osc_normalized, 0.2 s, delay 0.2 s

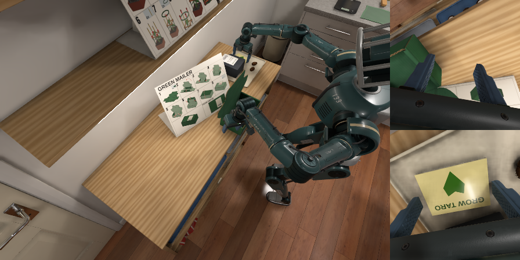R 589 -445 879, 1 -1 -100, -91 42 -1, 106. L 513 234 993, 17 -5 -98, 81 57 11, 60. Base. Camera 496 814 1863, 17 -50 -85, -95 -32 0

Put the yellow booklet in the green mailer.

[-0.002, -0.001, 0.000, 0.000, 0.004, -0.001, -0.82, 0.000, 0.000, 0.000, 0.000, 0.000, 0.000, -0.09, 0.000, 0.000, 0.000]
